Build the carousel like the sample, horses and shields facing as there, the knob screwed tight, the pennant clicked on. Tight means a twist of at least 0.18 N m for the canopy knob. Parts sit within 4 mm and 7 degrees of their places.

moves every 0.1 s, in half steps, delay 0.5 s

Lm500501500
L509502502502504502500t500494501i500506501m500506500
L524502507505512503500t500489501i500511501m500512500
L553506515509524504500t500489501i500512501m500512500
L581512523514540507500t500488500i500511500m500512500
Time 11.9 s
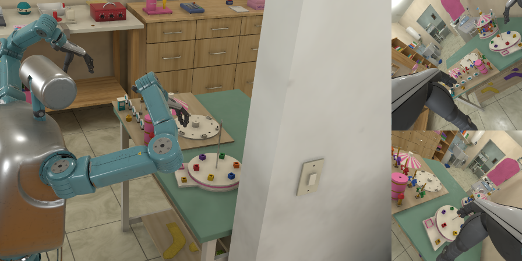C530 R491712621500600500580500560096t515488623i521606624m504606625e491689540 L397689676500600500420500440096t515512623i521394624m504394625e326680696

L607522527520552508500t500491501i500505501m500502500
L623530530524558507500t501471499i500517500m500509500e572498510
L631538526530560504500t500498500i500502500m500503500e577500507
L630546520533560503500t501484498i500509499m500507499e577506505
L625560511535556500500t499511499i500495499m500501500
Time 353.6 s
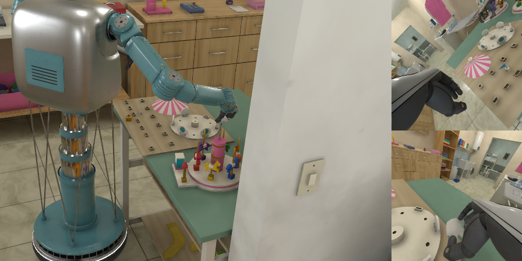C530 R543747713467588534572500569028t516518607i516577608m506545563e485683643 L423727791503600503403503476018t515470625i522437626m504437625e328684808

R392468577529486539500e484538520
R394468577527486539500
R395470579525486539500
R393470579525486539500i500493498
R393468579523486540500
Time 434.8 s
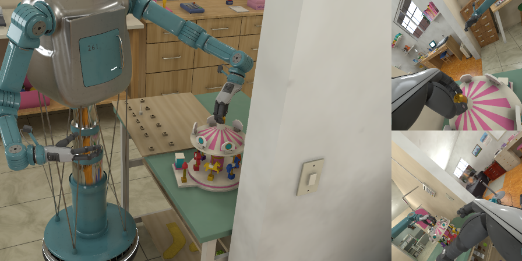C530 R423711586566494575575502434096t515488623i521606624m504606625e342700628 L539708637500600499542500591022t517473624i522436625m504437625e508656712

L500500498498404500500
L502500498498400500500
L503498497500400500500i500499500m500499500
L502500500500400500500t499500500i499499500
L502500500500400500500t499500501
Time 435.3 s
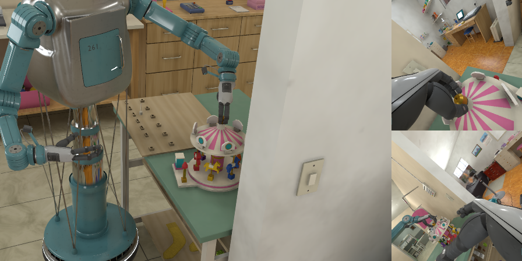C530 R423711586566494575575502434096t515488623i521606624m504606625e342700628 L538708636500600501479499598028t516476624i522433625m504433625e509662726

L502500500500400500500m500499501
L502500500502400500500t499500501e471494416
L502500500502400500500i500499500
L502500502502400500500
L500500502502402500500
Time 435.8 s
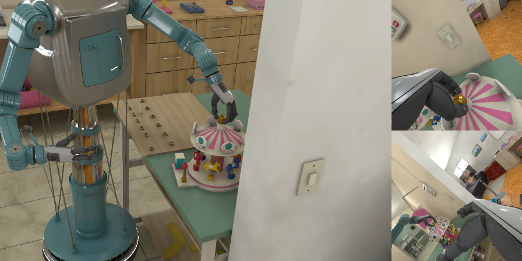C530 R423711586566494575575502434096t515488623i521606624m504606625e342700628 L538708636499600500416500554029t516476623i522431625m504431625e506666723

L498500502502416500500e461450408
L496502501502434502500
L498500502500460500500
hold
hold
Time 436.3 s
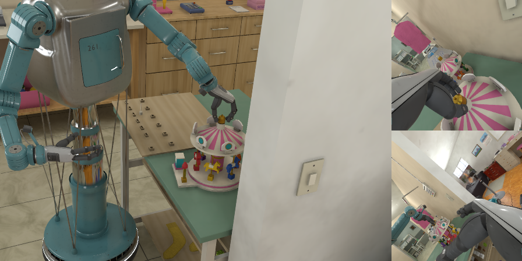C530 R423711586566494575575502434096t515488623i521606624m504606625e342700628 L539708636500600499408499461031t515476625i521431625m504430626e495664697

hold
L502500502t500494500i500504501m500506500e506492499
L502500502502500502500e506488499
Lt500494500i500504500m500506500e504492499
L500500502t500500499i500507500
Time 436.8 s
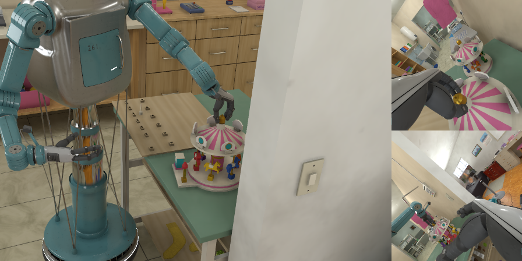C530 R423712586566494575575502434096t515488623i521606624m504606625e342700628 L539708636500600499425499434031t515476625i521430625m504431626e490656687

Lm500501499
Lt500498499i500501500m500502499
Lt501487497i500504498m500504498
L500500498500502500500t501480495i499508496m500506498
L500500500500514500500t501480495i499510497m500506498
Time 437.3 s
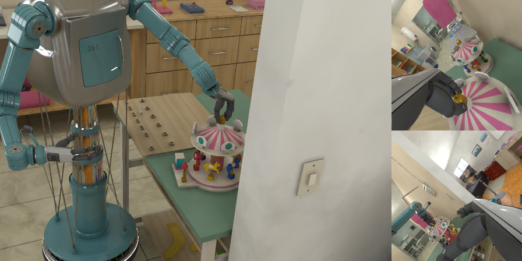C530 R423712586566494575575502434096t515488623i521606624m504606625e342700628 L539708636499600500425500434023t515472625i521434626m504435626e491655687

L500500500500530498500i499510497
L500500500500552500500i499511497m500507498e539528563
L502500500500572500500t501480493i499513495m501508497
L500500500500588500500t502477493i499514495
L500500500500598500500t502476492i500514495m501508497
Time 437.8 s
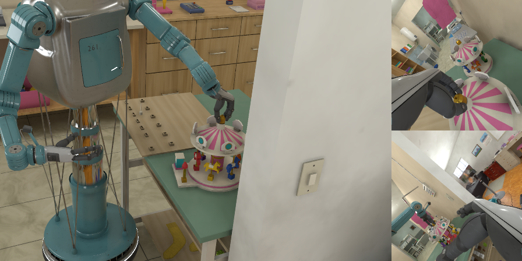C530 R422712586566494575575502434096t515488623i521606624m504606625e342700628 L539708636499600500422500437020t515471624i521437625m504436625e492656688

L500500500500602500500
L500500500500604500500
L500500500500604502500
L500500500498604502500
L500500500498602500500
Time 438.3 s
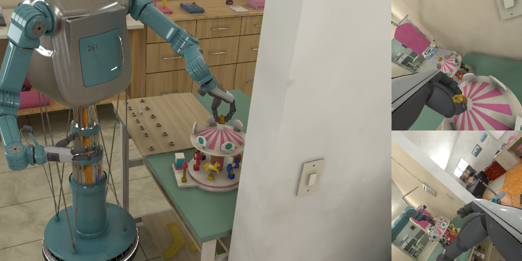C530 R422712586566494575575502434096t515488623i521606624m504606625e342700628 L539708636500600501401500488020t516471624i521437625m504437625e500662703

L500500500498602500500
L500500500498598500500
L502500500498596500500
L502500500500594500500
L502500500500592500500
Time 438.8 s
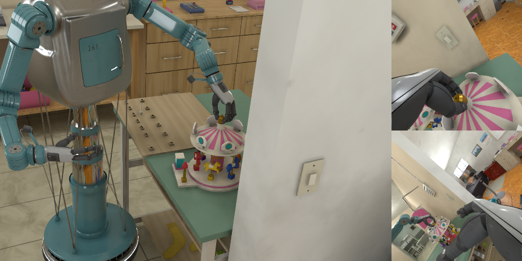C530 R423711586566494575575502434096t515488623i521606624m504606625e342700628 L538708636500600501436499577019t516471624i522437625m504437625e509662727

L502500500500584500500t500476492
L502500500498570500500
L500500498500548500500
L500500498500522500500
hold
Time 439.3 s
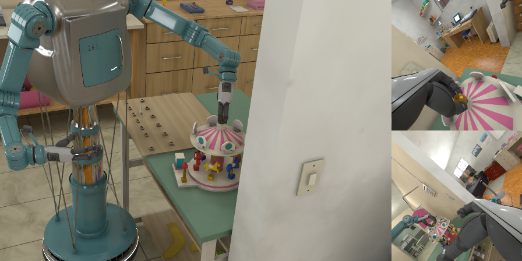C530 R422711586566494575575502434096t515488623i521606624m504606625e342700628 L538708637501600501508499600019t517471624i522437625m504437625e510658725

hold
L500500498502496500500t499483495i499510497m500505498
L500500498502490500500t500495499i500503499m500502499
L501500496502478500500t500501500i500499500m500499500
L502500498500464500500t500501500i500498500m500498500
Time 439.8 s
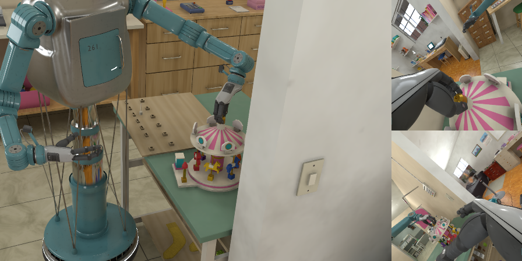C530 R423711586566494575575502434096t515488623i521606624m504606625e342700628 L538708637500600499549501587019t517471625i522437625m504437625e507653709

L502502498500442500500t500501500i500498500m500498500e515516568
L500502498500426500500t500501500i500498500m500497500
L498500498500416500500t500503499i500496500m500495500e508514562
L498500498500412500500
L500500498498408500500t499501499i499497500
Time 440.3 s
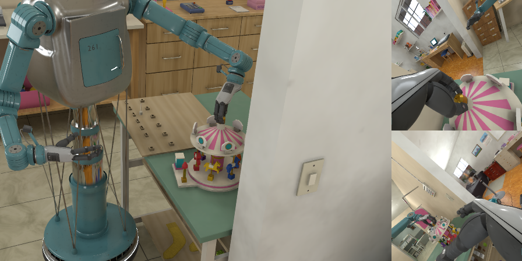C530 R423711586566494575575502434096t515488623i521606624m504606625e342700628 L539708636500600500536500593024t517474625i522436625m504436625e509656715

L500500498498406500500t499500500
L502500500498404500500t499499500
L503500497500402500500
L503500497500400500500
L504498499500398500500
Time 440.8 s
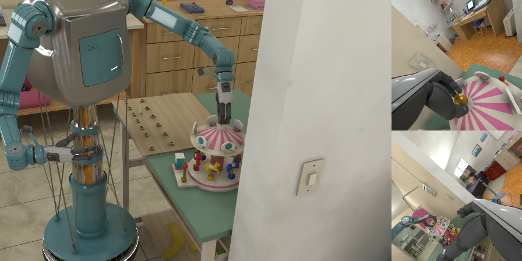C530 R423712586566494575575502434096t515488623i521606624m504606625e342700628 L538708636500600501465499594031t516477624i522431625m504431625e511659728

L502500500500400500500
L502500502500400500500
L500500502502400500500e460484404
L500500500502400500500
L500500500502412500500
